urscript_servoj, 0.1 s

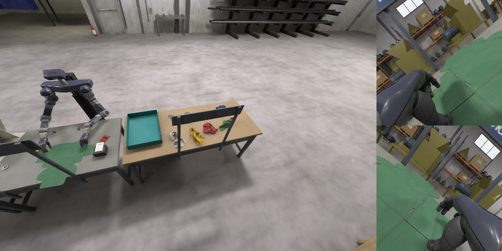R joints 45 43 -69 80 17 -32 25, 671 -188 36, 50 8 -86, 85 15 50, 65, tips 14 5 124, 24 86 125, 6 86 125, -10 40 67, -21 39 60. L joints 39 37 -57 80 17 -34 14, 670 181 35, 50 -9 -86, -85 15 -50, 44, tips 15 -5 124, 15 -85 126, 6 -44 74, -10 -40 66, -21 -39 59. Torso joints 510. Base. Camera 1709 1156 1381, -63 18 -75, 21 98 5
servoj([0.7822, 0.7553, -1.2071, 1.3924, 0.2957, -0.5589, 0.4315]) # right
rq_move(81) # right
set_thumb([0.014, 0.005, 0.124]) # right
set_index([0.024, 0.086, 0.125]) # right
set_middle([0.006, 0.086, 0.125]) # right
set_ring([-0.010, 0.040, 0.067]) # right
set_little([-0.021, 0.039, 0.060]) # right
servoj([0.6803, 0.6402, -0.9925, 1.3962, 0.2997, -0.5999, 0.2522]) # left
rq_move(138) # left
set_thumb([0.015, -0.005, 0.124]) # left
set_index([0.015, -0.085, 0.126]) # left
set_middle([0.006, -0.044, 0.074]) # left
set_ring([-0.010, -0.040, 0.066]) # left
set_little([-0.021, -0.039, 0.059]) # left
set_torso([0.510])
set_base([0.000, 0.000, 0.0000])

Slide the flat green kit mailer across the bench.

servoj([0.7860, 0.7429, -1.2082, 1.3994, 0.2875, -0.5605, 0.4365]) # right
rq_move(67) # right
set_thumb([0.021, -0.001, 0.124]) # right
set_middle([0.006, 0.085, 0.125]) # right
servoj([0.6809, 0.6296, -0.9925, 1.4037, 0.2900, -0.6030, 0.2581]) # left
rq_move(121) # left
set_thumb([0.020, 0.000, 0.124]) # left
set_index([0.015, -0.084, 0.126]) # left
set_middle([0.007, -0.044, 0.075]) # left
set_base([-0.014, -0.003, 0.0036])
